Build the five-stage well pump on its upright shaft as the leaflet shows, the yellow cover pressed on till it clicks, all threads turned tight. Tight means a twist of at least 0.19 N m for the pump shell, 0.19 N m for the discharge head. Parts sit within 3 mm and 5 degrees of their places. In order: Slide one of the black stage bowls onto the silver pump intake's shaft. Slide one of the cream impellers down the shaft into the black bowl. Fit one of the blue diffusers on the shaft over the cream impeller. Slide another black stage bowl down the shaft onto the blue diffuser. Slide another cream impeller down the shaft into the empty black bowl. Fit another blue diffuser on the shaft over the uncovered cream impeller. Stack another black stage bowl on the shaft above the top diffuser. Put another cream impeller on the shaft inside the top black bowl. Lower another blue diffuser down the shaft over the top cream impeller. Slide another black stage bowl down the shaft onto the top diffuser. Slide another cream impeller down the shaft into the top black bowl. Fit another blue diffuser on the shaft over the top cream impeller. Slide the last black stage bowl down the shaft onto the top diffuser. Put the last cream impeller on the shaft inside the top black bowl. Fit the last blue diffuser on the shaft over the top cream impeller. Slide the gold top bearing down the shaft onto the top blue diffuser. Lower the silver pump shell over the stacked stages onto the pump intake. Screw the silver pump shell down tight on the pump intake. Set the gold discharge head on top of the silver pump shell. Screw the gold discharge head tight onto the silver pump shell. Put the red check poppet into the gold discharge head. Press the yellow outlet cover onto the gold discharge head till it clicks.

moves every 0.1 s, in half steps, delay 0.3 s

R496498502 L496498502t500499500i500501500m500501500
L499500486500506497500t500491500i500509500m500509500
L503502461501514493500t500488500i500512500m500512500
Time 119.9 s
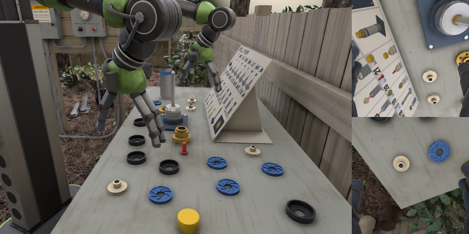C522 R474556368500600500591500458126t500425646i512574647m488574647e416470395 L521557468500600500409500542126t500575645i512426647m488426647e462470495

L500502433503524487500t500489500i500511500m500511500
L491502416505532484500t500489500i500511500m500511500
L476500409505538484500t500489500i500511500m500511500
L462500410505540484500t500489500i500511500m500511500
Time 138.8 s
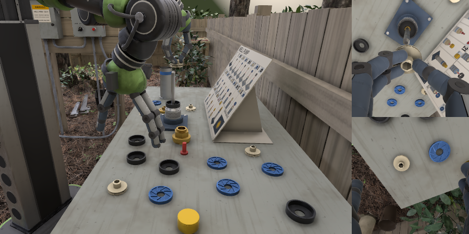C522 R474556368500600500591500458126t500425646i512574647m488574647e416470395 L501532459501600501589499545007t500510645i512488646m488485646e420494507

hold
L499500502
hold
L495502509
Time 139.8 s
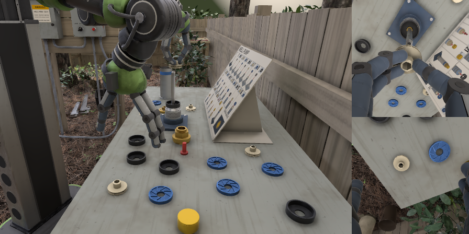C522 R474556368500600500591500458126t500425646i512574647m488574647e416470395 L499533461500600500590500545007t500511645i512488646m488485646e419495508

L499520502
L497520500
L497518500
L497514500
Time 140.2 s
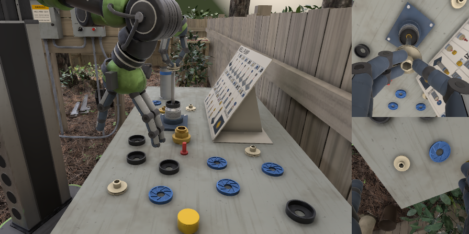C522 R474556368500600500591500458126t500425646i512574647m488574647e416470395 L498535464500600499590501545007t500511645i512488646m488485646e417496511

L499508502
hold
hold
hold
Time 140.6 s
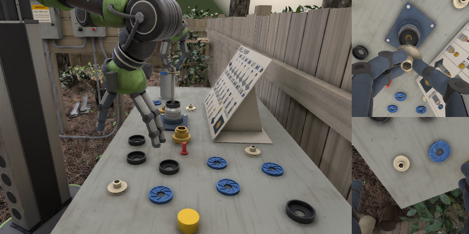C522 R474556368500600500591500458126t500425646i512574647m488574647e416470395 L498539464500600499590501545007t500511645i512488646m488485646e416496511

hold
hold
L497498503
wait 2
L499526504491500498500t500490496i500509497
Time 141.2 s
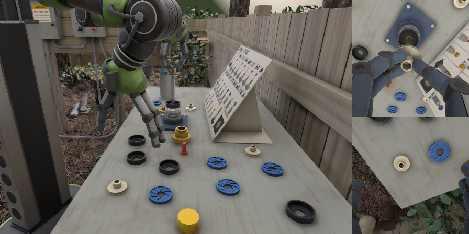C522 R474556368500600500591500458126t500425646i512574647m488574647e416470395 L498540464500600499590501545007t500510645i512488646m488485646e416496511

L498552506480500496500t500492497i500508498m500509497
L497576507471500495500i500507498
L498586509467500494500t500493498m500508497
L498590509465500492500t500493498
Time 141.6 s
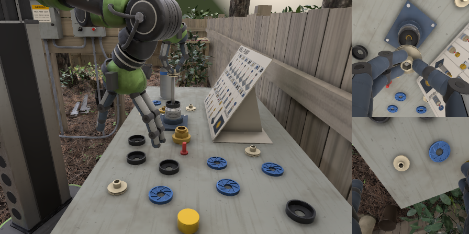C522 R474556368500600500591500458126t500425646i512574647m488574647e416470395 L498542464500600497590501544007t500510645i512488646m488485646e416496512

L497596507467502494500t500493498m500507498
L496606505477500497500t500494498i500507500
L497596503i500506500
L497576500496500502500m500508497
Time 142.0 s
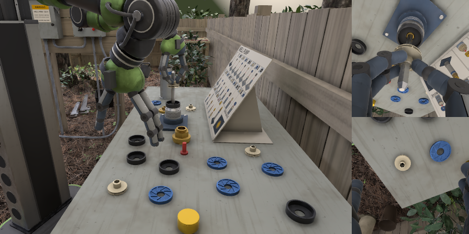C522 R473556368500600500591500458126t500425646i512574647m488574647e417470395 L498553465505597477590506543007t500510645i512488645m488483647e410497518

L497558500499502502500
L500538500500514500500
L500528500498526499500
L500522500498524499500
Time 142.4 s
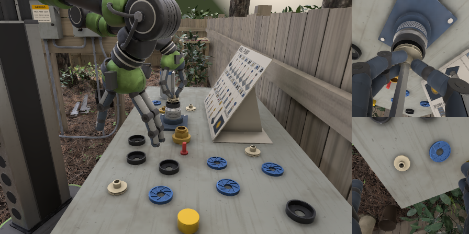C522 R474556368500600500591500458126t500425646i512574647m488574647e417469394 L498565465505595470590509542007t500509644i512488645m488483648e407497520

hold
hold
hold
hold
